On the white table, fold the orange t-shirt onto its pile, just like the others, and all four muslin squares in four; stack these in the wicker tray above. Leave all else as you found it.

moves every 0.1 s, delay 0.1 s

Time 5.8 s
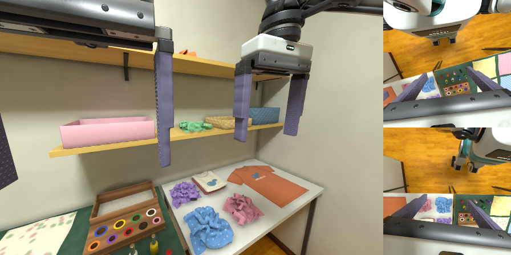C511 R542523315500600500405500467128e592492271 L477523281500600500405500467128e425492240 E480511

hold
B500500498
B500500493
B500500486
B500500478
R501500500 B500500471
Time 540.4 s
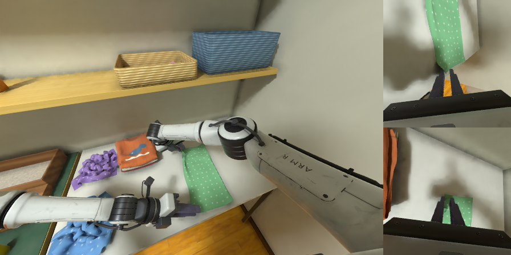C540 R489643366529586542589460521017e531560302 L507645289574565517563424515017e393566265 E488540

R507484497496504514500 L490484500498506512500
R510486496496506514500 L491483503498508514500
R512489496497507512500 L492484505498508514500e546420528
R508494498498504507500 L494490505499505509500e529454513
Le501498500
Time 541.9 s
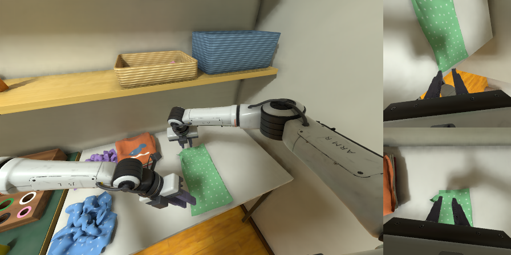C540 R498634362509594533599489503033e557552310 L501633293554584503584446500032e396552270 E488540

R523496494497515506500 L494486511503512511500
R524497494497515506505 L495487511503511510505
R524497493497515506500 L495490511503511510500
R523497492497514507506 L495491512503512511506
R521496492497514506500 L496493511503512510500
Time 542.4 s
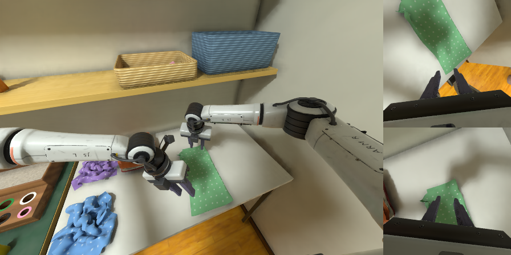C540 R511633359506596527597502474049e572551310 L497627299536593498591465477049e404542277 E488540

R521496491496515504506 L497495511503513507506
R520495489496515504500 L497497512503513505500
R520495488496515504506 L498497512504514504506
R520495486495515503500 L499497512505514504500
R519494486494515503505 L500498513505514504505
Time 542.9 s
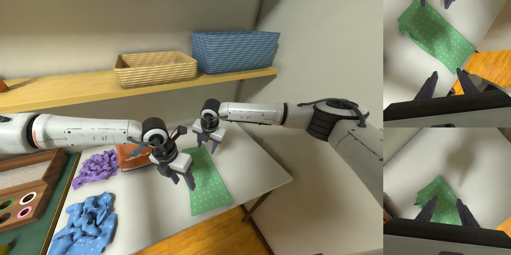C540 R523630353503598519585507448061e585551307 L496624305524597498585478452061e412538280 E488540

R518494486494516503500 L500498513504514504500
R517495486495516503506 L501499512504514504505
R513496487495515503500 L501499512504514503500
R510497488495514503500 L500500512504514503500
R508497489495514503500 L500500512504515502500
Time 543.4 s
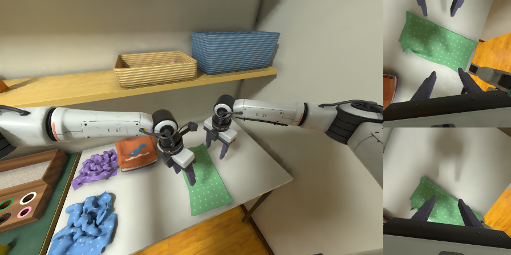C540 R531627345501600509565506424072e595550303 L496623312517599500570488429071e418537283 E488540

R506497489495514504507e510498495 L501500512504516501508
R505497490496513504500e510497495 L500501512504516501500
R505497491496513504505 L500501511504515501505
R504498491495513504500 L501501511504515500500
R503498492495513503500 L501501511504516500500
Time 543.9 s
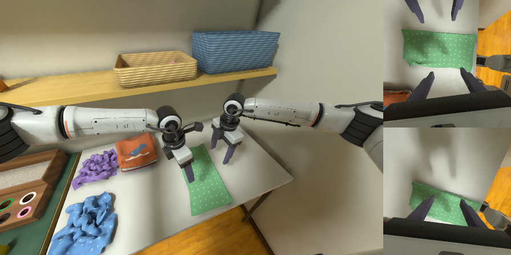C540 R534625339494600501543504410084e601550299 L497623319515599502545495411084e421538284 E488540

R502499494496511503500 L500501510504513501500
R501499496498508502500 L500501507503509500500
R501499498499504501500 L501501503501505500500
hold
L500500500
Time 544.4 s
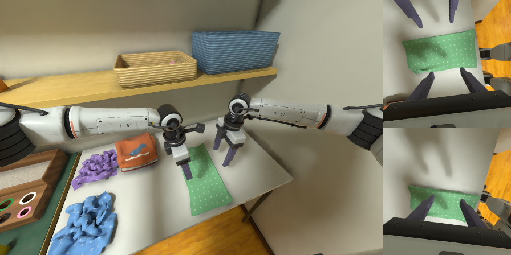C540 R535625337490599497528500404084e604550297 L497624322515599504528499404084e423540284 E488540

R500501500500500500500
hold
R498506500 L501507502
R496515501 L503516504
R495523502500499500500 L504525506500499500500
R494528503 L504530508
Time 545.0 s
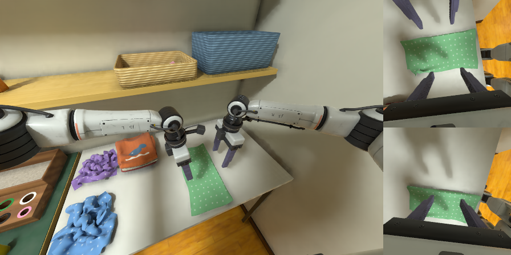C540 R534628337490599497528500404084e603552298 L498627323515599504528499404084e424542285 E488540

R493529503500499500500 L504531507501499500500
R494527502500499500500 L503529506
R495523502500499500500 L503524505500499500500
R497520502500499500500 L502520504500498500500
R497517501 L502516504
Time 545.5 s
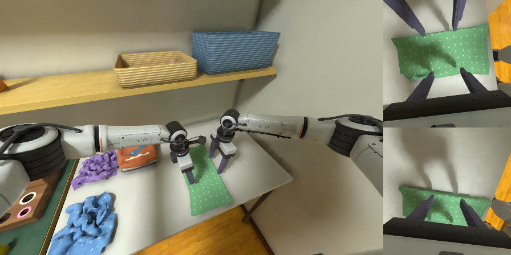C540 R531643338490599496530500405084e598558300 L500643327515599504530499405084e430552286 E488540

R498514500501499500500 L501513502
R499511501 L500510501
R500509500 L500508500
R500508500 L500507500
R500507500 L500506500
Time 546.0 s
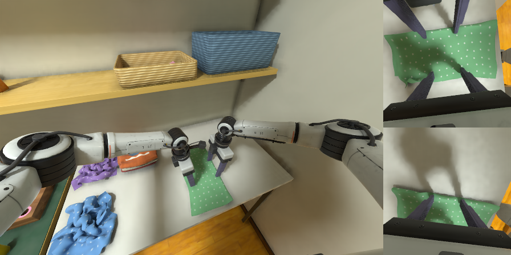C540 R530650339490599497532500405084e596562300 L500650328515599504531499405084e432556285 E488540

R500505500 L500504500
R500504500 L500503500
hold
hold
R500504500500500501490 L500503500500500500490
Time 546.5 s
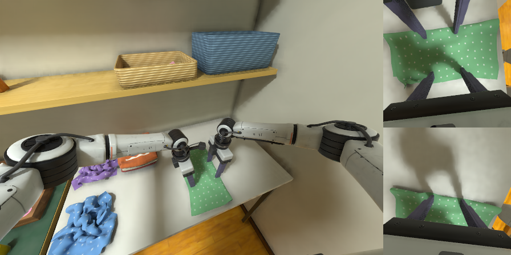C540 R530652339490600497532500405084e596563300 L500651328515599504531500405084e433557286 E488540

R500504500500500501490 L500503500500500500490
R500504500500500500490 L500503500500500500490
hold
hold
R501504500500500500503 L500503500500500500503
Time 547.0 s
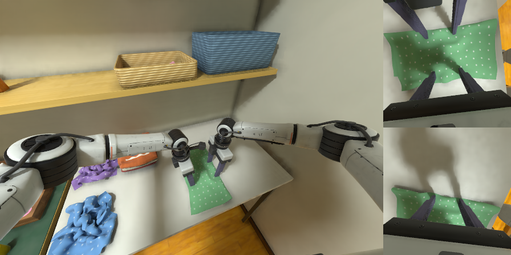C540 R530652339490599497532500405074e596563300 L500651328515599504531499405074e433557286 E488540

R501504500500500500495 L500503500500500500495
hold
hold
hold
hold
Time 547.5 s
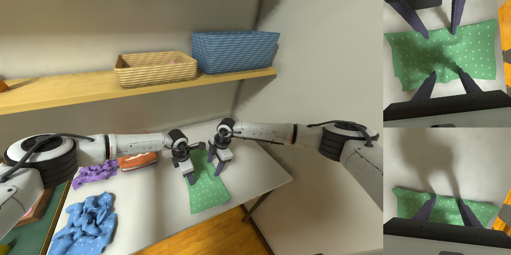C540 R530652339490599497532500405070e596563300 L500651328515599504531499405069e432557286 E488540

hold
R501504499499500500492 L500503500500500500492
hold
hold
hold
R501504499500500500493 L499503500500500500493
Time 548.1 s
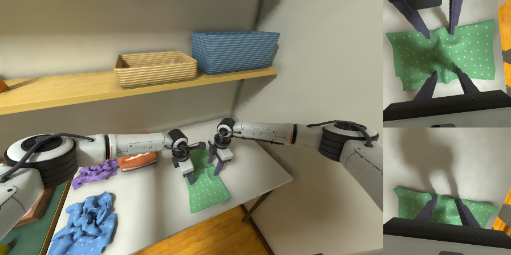C540 R530652339490599497532500405062e595563301 L500651328515599504531499405062e432557286 E488540

hold
hold
R502504500499500500493 L499503500500500501493
hold
hold
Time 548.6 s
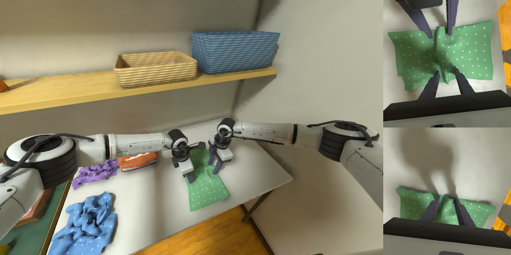C540 R530652339490599497532500405048e596563300 L500651328515599504532499405048e433557286 E488540

hold
R502504500500501500492 L500503500500500500492
hold
hold
hold
R501504499499500500493 L499503500500500500493
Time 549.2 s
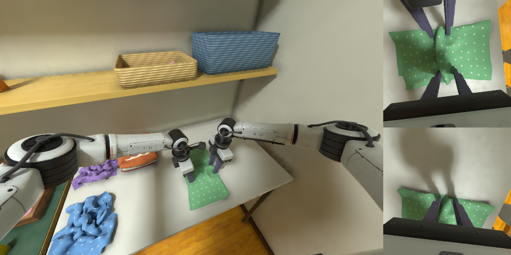C540 R530652339490599497531501405040e596563300 L500651328515599504532499405040e433557286 E488540

hold
hold
hold
R502504499500500499493 L499503500500500501493
hold
hold
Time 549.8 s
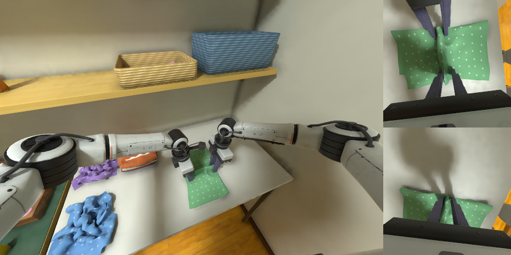C540 R530652339490599497532501405027e596563300 L500651328515599504532499405027e433557286 E488540

R502504499499500500500
R502504499499500500492 L500503500500500500492
hold
hold
L499503500
R501504499499500500492 L499503500500500500493
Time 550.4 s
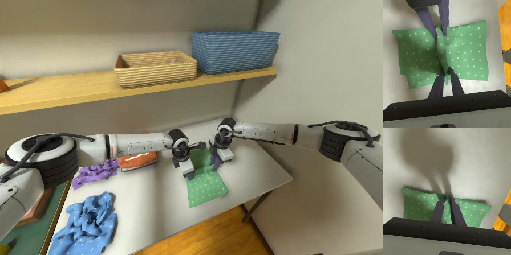C540 R530652339490599497532501405020e596563300 L500651328515599504532499405019e433557286 E488540

hold
R502504499500500499493
R502504499500500499493
hold
L499503500500500500495
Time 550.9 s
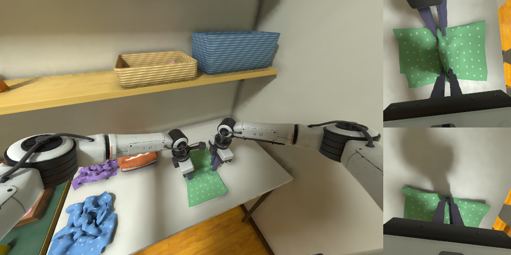C540 R530652339490599498532501405013e596563300 L500651328515599504532499405013e433557286 E488540

hold
hold
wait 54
R502500500 L500499500
R502496500 L500495499
R501490500 L500489499500500500495e499489502
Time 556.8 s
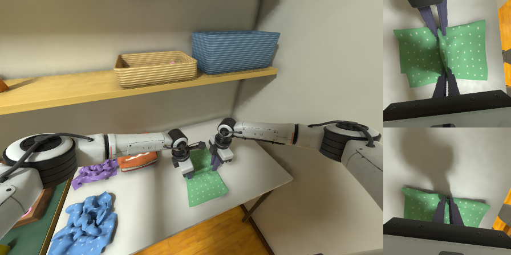C540 R530651339490599497532501405012e596563300 L500651328515599505532499405006e432557285 E488540

R501485499e503490501 L499484500
R500482500 L499483500
R500483500 L500483501
R500484500 L500483500
R500484500 L500484500
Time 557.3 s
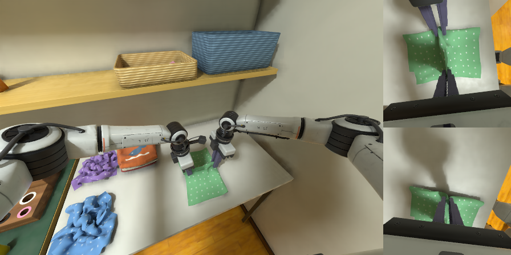C540 R531643339490599497532500405012e598558300 L500642328516599505532499405004e431551286 E488540

R500487500499500500500 L500488500
R500492500 L500492500
R500496500 L500496500
hold
L500500500
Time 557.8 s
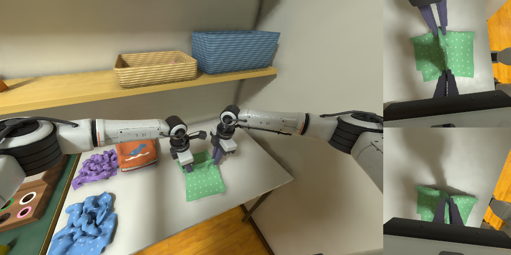C540 R531638339490599496532500405012e598556300 L500637328515599505532499405004e429548286 E488540

hold
R500499500 L500499500
R500493500501500500500 L500494500
R499486501 L500487500501500500500
R499480501501500501500 L499480501502500500500
R499476501501500501500 L499475502502500500500
R499475501502499501500 L498474502502500500500
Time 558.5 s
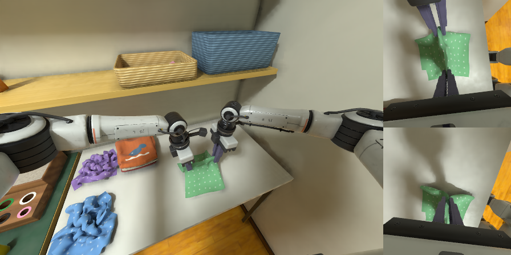C540 R530632339489599498532501405012e600554300 L500631328515599506532501405004e428544286 E488540

R497475502503499501500 L497475502503499501500
R493474505505500502500 L493474505506499501500
R490474508507500502500 L490473508508500502500
R486475510508499503500 L487475509508500502500
R483479511508499503500 L484480511508500502500
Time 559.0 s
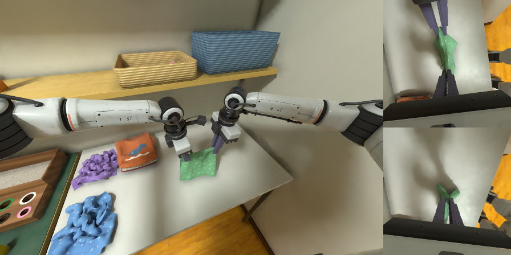C540 R528617342487599506532511406012e601548299 L497617331514598516532510406004e424535284 E488540

R482487512509500503495 L482488512509500503500
R482495513509500503500e497496502 L481495512509499503500
R481498513509500504500 L481498512509500503500
R479499513510500504500 L480499513510500504500
R477500514510500504490 L477499515510500504500
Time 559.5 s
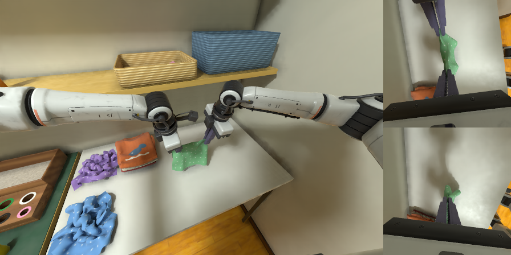C540 R518611348481595523532528409004e599546301 L487611337509594532532527409004e417529281 E488540

R477499514509500503500 L477499514509500503500
R481499512508500503500 L481499512508500502500
R486499508506500502500 L486500508505500502500
R493500504 L494499504503500502500
R498500501501500501500
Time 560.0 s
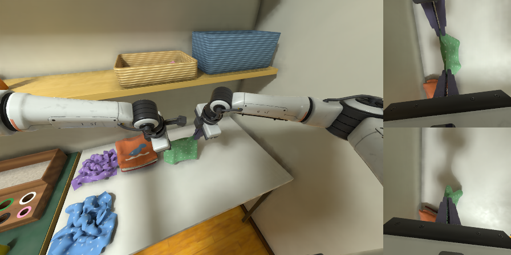C540 R508611355476590536530542415004e594548304 L477610343505589545530542414004e411528278 E488540

L500500500
hold
hold
hold
hold
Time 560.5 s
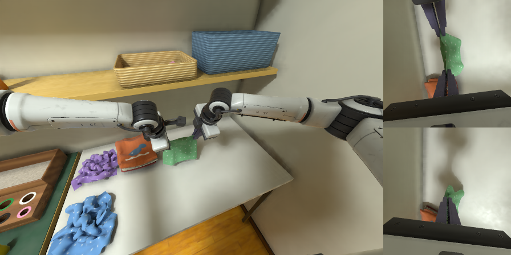C540 R506610355475589538530544415004e594548304 L476610344504588547529544415004e411527278 E488540

hold
hold
hold
hold
hold
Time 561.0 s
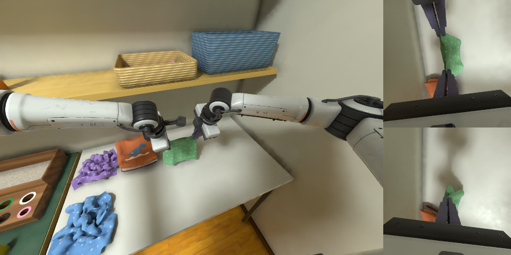C540 R506610355475589538530544415004e594548303 L476610344504588547529544415004e411527278 E488540

hold
hold
hold
hold
hold
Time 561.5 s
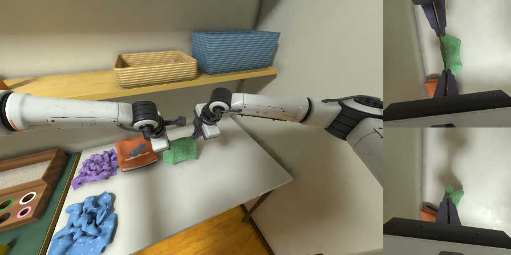C540 R506610355475589538530544415004e594548304 L476610344504588547529544415004e411527278 E488540

hold
hold
hold
hold
hold
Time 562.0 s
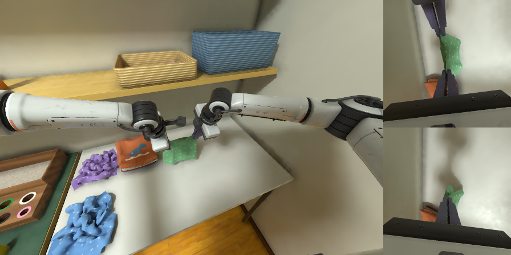C540 R506610355475589538530544415004e594548304 L476610344504588547529544415004e411527278 E488540

hold
hold
hold
hold
hold
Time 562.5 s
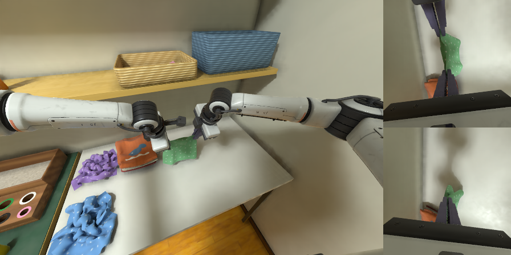C540 R506610355475589538530544415004e594548304 L476610344504588547529544415004e411527278 E488540

hold
hold
hold
hold
hold
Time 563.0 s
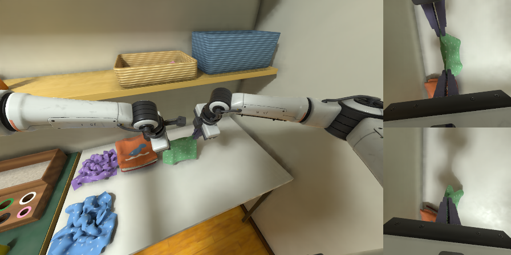C540 R506610355475589538530544415004e594548304 L476610344504588547529544415004e411527278 E488540

hold
R500507500 L500507500
R500514500 L500514499e502504502
R501519498 L500519498e501507502
R501519495 L501519495e500509502
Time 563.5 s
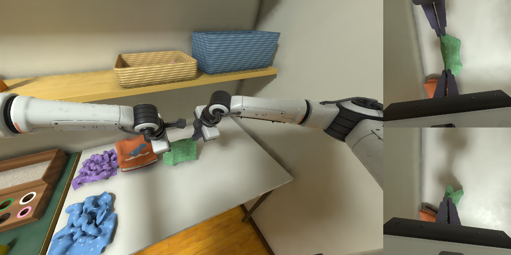C540 R506614355475589538530544415004e593549303 L476613344504588547529544415004e411529279 E488540

R503516489501500500500 L503516489e500505501
R505511484 L505511484501500500500
R506510480501500500500 L506509480
R507509478 L506510478
R506511479 L506512478
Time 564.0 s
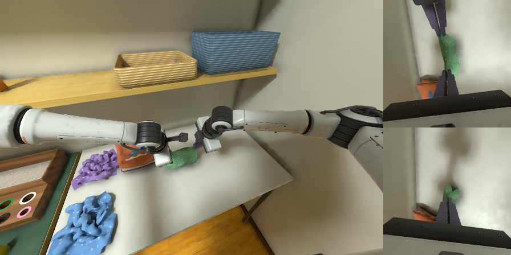C540 R508622348475589539530545416004e597553301 L478621337504588548529545415004e411532279 E488540

R506513481500500500500e508504495 L506513480
R505514481e508505495 L505514482
R505515481e507506495 L505515482
R505516483 L505516482
R505517484 L505516483501500500500
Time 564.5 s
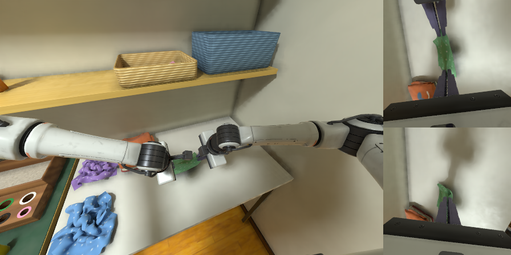C540 R511629337475589539530545416004e601557298 L481629326504588548529544415004e412536280 E488540

R505517484 L505516484
R505517484 L505517484
R505517484 L505517484
R505517483e507519490 L506517484
R506517484e508523487 L506516484
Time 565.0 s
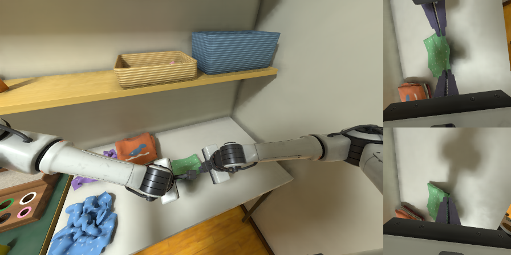C540 R514638329475589539530545416004e604562295 L483637318504588548529545416004e415543282 E488540

R506516485e507521487 L506516484
R504512488e506514490 L504513487
R503508492e504509493 L503508492
R502504496 L502504496
L500501499
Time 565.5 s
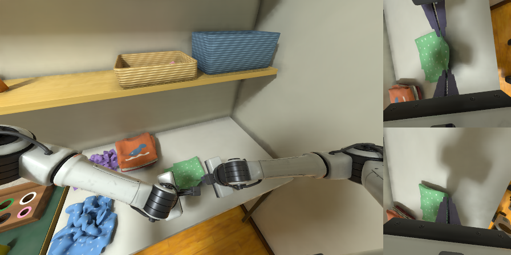C540 R517646321475589539530545416004e607571290 L486645310504587548530545416004e418550283 E488540

hold
hold
L500500500
R500500500500500500514
R500500500500500500509
hold
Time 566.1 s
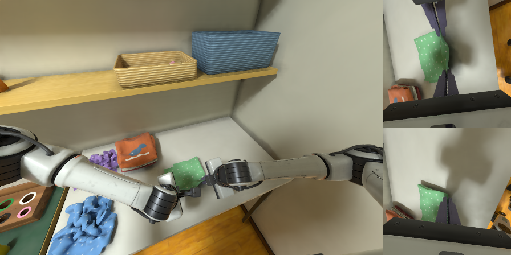C540 R517646320475589539530545416004e607572289 L486646309504588548530545416004e418550283 E488540

hold
hold
hold
R500500500500500500513
hold
hold
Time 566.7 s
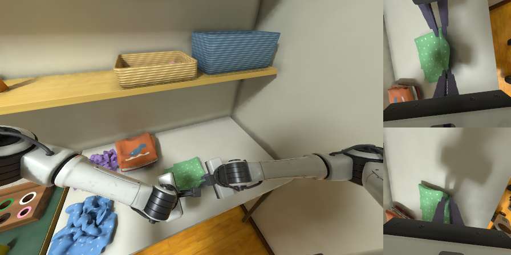C540 R517646321475589539530545416013e607572289 L486646309504588548529545416004e418550283 E488540

hold
R500499499
R502493496e504504495
R504486492e507503493
R506481490e509498494
